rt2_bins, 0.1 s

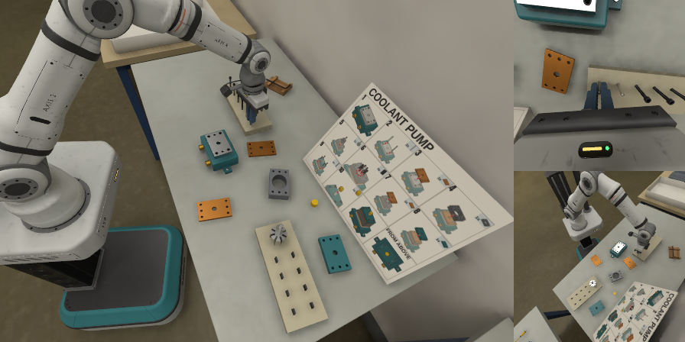R 593 280 55, 0 0 -100, -50 87 0, 5. Base. Camera 526 -362 693, 9 56 -83, 100 -8 5

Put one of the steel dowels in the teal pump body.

0 128 128 131 128 128 128 255 128 128 128
